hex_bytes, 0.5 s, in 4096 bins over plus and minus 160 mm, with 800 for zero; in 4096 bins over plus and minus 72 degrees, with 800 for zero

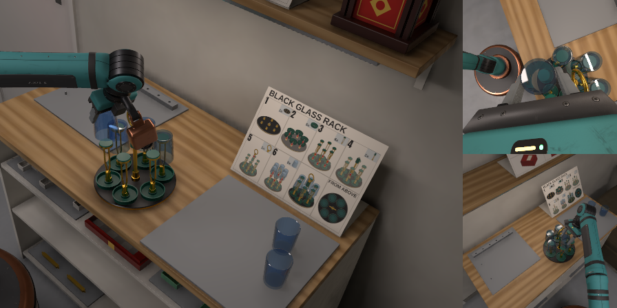R -261 792 1095, -34 86 38, 75 0 66, 61. Base. Camera 1064, 7 63 77, 99 -11 0

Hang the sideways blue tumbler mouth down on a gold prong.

7B180388D7D384A83A89C800800800
